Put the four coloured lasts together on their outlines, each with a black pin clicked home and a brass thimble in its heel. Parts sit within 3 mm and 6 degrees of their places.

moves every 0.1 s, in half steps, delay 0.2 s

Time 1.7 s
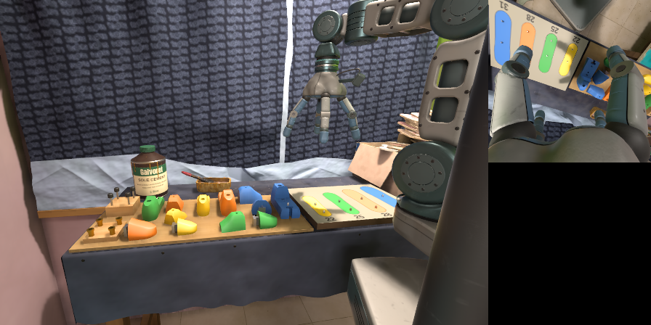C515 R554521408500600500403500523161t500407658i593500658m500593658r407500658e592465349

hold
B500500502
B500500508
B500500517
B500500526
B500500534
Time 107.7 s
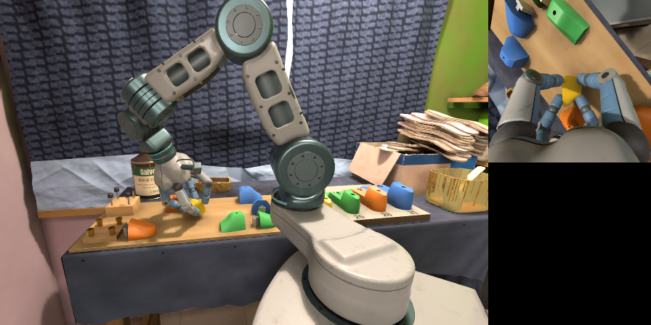C515 R466569393530592526407534487038t500473657i530500657m500529658r472500656e504471363

R509496507470502523500m502480491
R509496507470502523500m502480492
R509498507472502523500m502480492e558500532
R509498507472502523500m502480492r514501495
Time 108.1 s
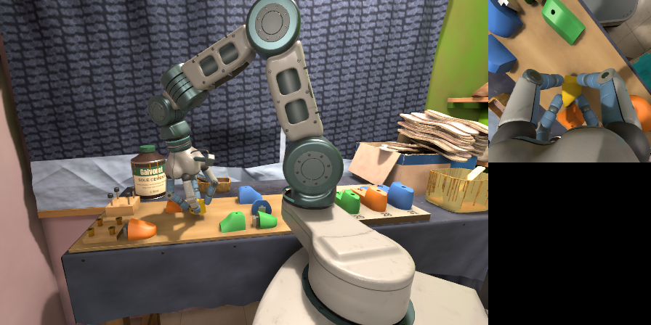C515 R467569394514599507403515483038t500473657i530500657m500529657r472500656e517468369

R509500507470502523500i480501491m502480491
R507502507470502523500i480501492m502480491r514501495
R509502509470504523500i480501492m502480491
R509502509470504523500i480501492m502480491r514501494
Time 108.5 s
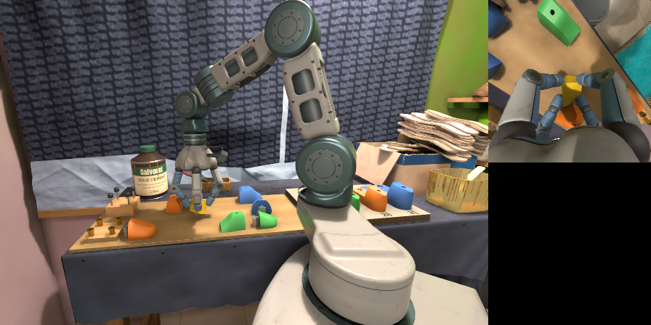C515 R469569395498599487401496483038t500473657i530500657m500529658r472500657e526469375

R507504507470502523500i480501491m503480491r514501494
R507506507470502523500i480501491m503480491r514501494
R509504507470502523500i480501491m503480491r514501494
R509506507470502523500i480501491m503480491r514501494
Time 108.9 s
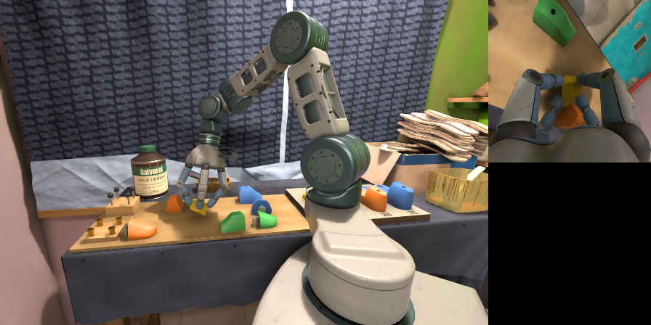C515 R470569396482593468403477488038t500473657i530500657m500529657r472500656e530471383

R509506507470502523500i480501491m503480491r514501494
R507506507472502523500t500511496i480501491m503480491r514501494
R507506507472502523500i480501491m503480491r514501494
R507508505472502523500i480501491m503480491r514501494
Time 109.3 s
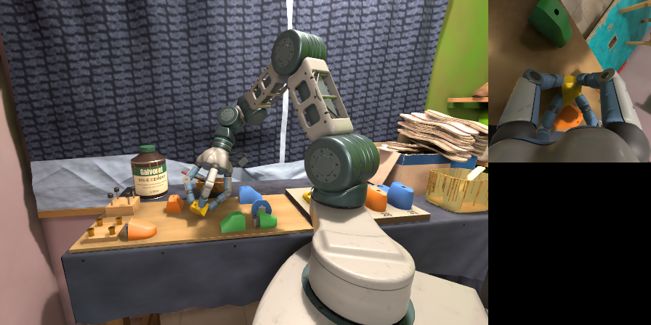C515 R471570397467580450408460496038t500472657i530500657m500529657r472500656e532476395

R509508505474502521500i480501491m503480491r514501494
R506506503479502514500i480501491m503480491r513501494
R502506502487502509500i480501491m503480491r513501494
Ri480501491m503480491r513501495
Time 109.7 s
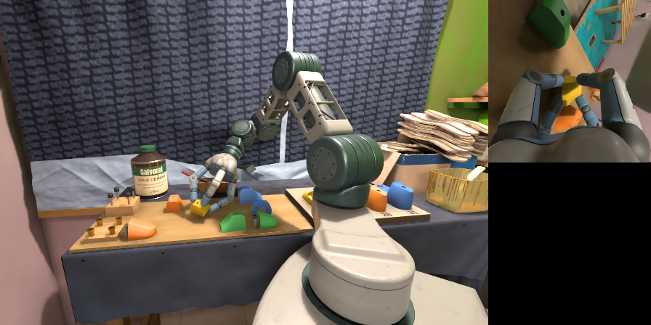C515 R472571398456565438415448505038t500472657i530500657m500529657r472500656e533484406

R500502502498500502500i479501491m503480491r513501495
Ri479501491m503480491r513501495
R500500500i479501491m503480491r513501495
Ri479501491m503480491r513501495
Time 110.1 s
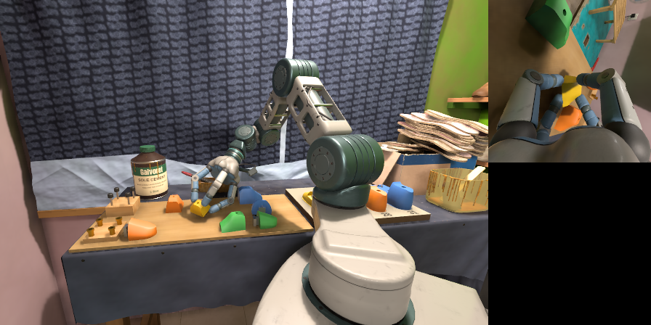C515 R472571398455562436416446507038t500472657i530500657m500529657r471500656e533486408

R500502498502500498500i480501491m503480491r513501495
R500510498508500497500i480501491m504480491r513501495
R500512498508500497500i479501491m504480491r513501495
R500506498504500498500i479501491m504480491r513501495
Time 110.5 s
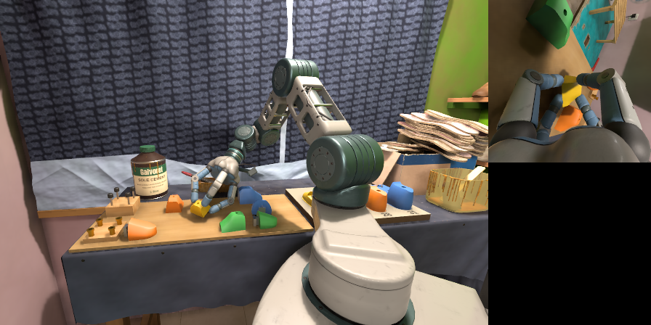C515 R472572398455564437416447506038t500472657i530500657m500529657r471500656e533485407

Rt500506498i489501496m502489496r507501498
R498496498t500501500i501500500m500499500r501500500
R498494498t500498500i502500500m500502500r498500500
Rt500496500i504500500m500504500r496500500
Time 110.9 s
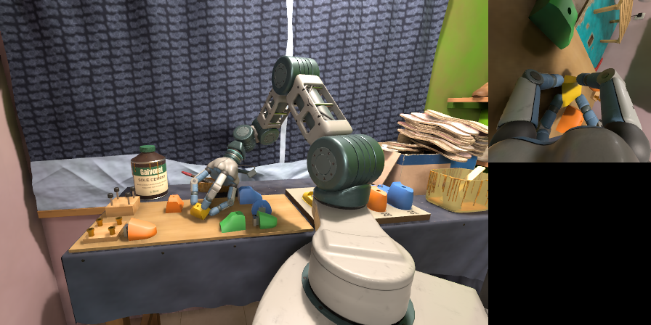C515 R472573397456565438415447505039t500472657i531500658m500530658r471500657e533485406

R502500500t500496500r496500500
R504500504t500497500
R507500507t500497500m500502500r499500500
R507500511
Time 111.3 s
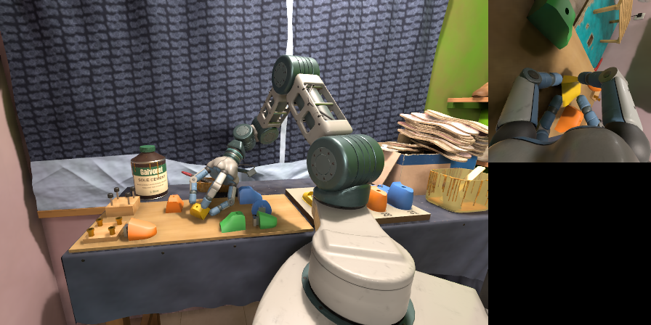C515 R472572397456565438415447505047t500468657i535500658m500534658r467500657e533484406

R509500513t500499500
R512500517
R514500519
R514500517r499500500
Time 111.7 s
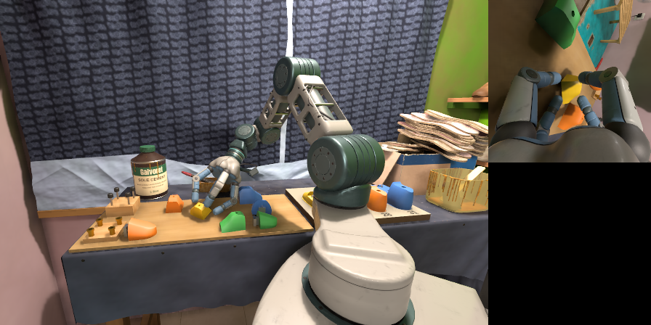C515 R475572401456565438415447505050t500466657i535500658m500535658r467500657e535485407

R509500513
Rt500499500
hold
hold
